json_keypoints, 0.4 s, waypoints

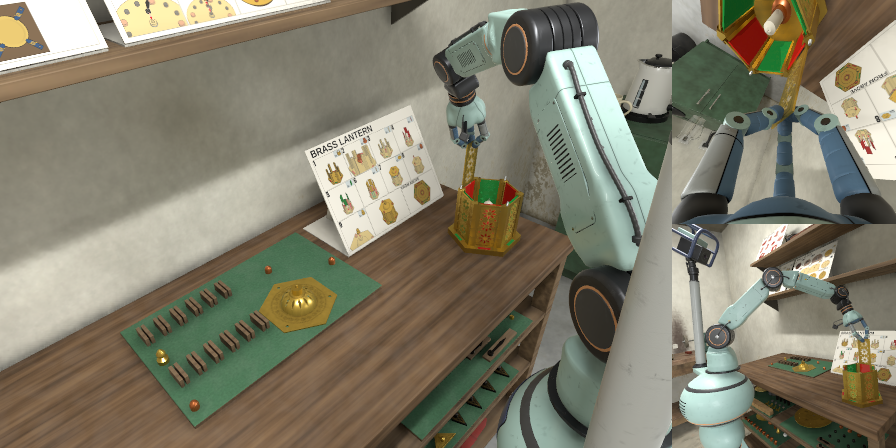R 503 -451 1065, 0 -44 -90, 100 3 -1, 0, tips 0 -8 146, 5 4 146, -5 4 146. Base. Camera -62 533 1587, 61 -55 -57, -69 -72 -5
{"arm": {"points": [502.2, -398.4, 1172.7, 492.5, -451.4, 1065.0, 512.5, -450.9, 1064.8], "thumb": [0.0, -8.2, 146.0], "index": [5.2, 4.1, 145.9], "middle": [-5.3, 4.3, 145.8]}, "base": [0.0, 0.0, 0.000]}

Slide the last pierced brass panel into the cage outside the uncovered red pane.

{"arm": {"points": [502.0, -398.6, 1163.5, 482.2, -451.6, 1055.8, 522.8, -450.7, 1055.5], "thumb": [0.0, 12.4, 133.3], "index": [-18.2, -10.9, 125.5], "middle": [18.6, -10.6, 126.2]}, "base": [0.1, -0.1, 0.000]}
